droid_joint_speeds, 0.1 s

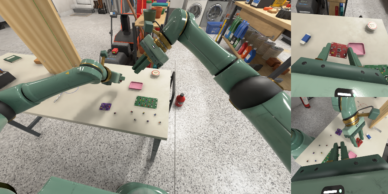R joints 93 0 -58 59 -108 104 -115, 541 117 203, -31 67 -68, 70 64 31, 9. L joints 68 55 -61 117 57 -80 -109, 616 249 86, 74 -7 -67, -17 -98 -8, 54. Torso joints 220. Camera 195 15 450, 64 12 -76, 19 -98 0

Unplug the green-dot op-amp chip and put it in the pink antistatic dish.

[0.00, 0.00, 0.00, 0.00, 0.00, 0.00, 0.00, 0.94, -0.13, -0.18, 0.00, -0.32, -0.18, -0.22, 0.62, 0.60, 0.000]
